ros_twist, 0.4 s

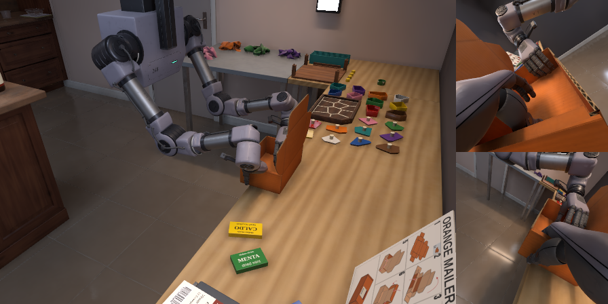R 503 -131 838, -18 4 -98, -2 100 4, 9, tips 15 49 124, 23 71 125, 5 74 125, -13 71 121, -34 74 109. L 563 37 848, 7 -32 -94, -19 93 -33, 47, tips 15 -16 125, 23 -78 125, 5 -78 125, -14 -78 122, -35 -78 109. Base. Camera 900 -1032 1551, -40 76 -51, 89 46 0

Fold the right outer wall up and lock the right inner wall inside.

right_twist: {linear: {x: 0.003, y: 0.002, z: -0.002}, angular: {x: 0.03, y: -0.11, z: 0.00}}
right_gripper: {position: 0.000}
right_thumb: {thumb_x: 0.000, thumb_y: 0.000, thumb_z: 0.000}
right_index: {index_x: 0.000, index_y: 0.000, index_z: 0.000}
right_middle: {middle_x: 0.000, middle_y: 0.000, middle_z: 0.000}
right_ring: {ring_x: 0.000, ring_y: 0.000, ring_z: 0.000}
right_little: {little_x: 0.000, little_y: 0.000, little_z: 0.000}
left_twist: {linear: {x: 0.000, y: 0.000, z: 0.000}, angular: {x: 0.00, y: 0.00, z: 0.00}}
left_gripper: {position: 0.046}
left_thumb: {thumb_x: 0.000, thumb_y: 0.000, thumb_z: 0.000}
left_index: {index_x: 0.000, index_y: 0.000, index_z: 0.000}
left_middle: {middle_x: 0.000, middle_y: 0.000, middle_z: 0.000}
left_ring: {ring_x: 0.000, ring_y: 0.000, ring_z: 0.000}
left_little: {little_x: 0.000, little_y: 0.000, little_z: 0.000}
cmd_vel: {linear: {x: 0.000, y: 0.000}, angular: {z: 0.000}}
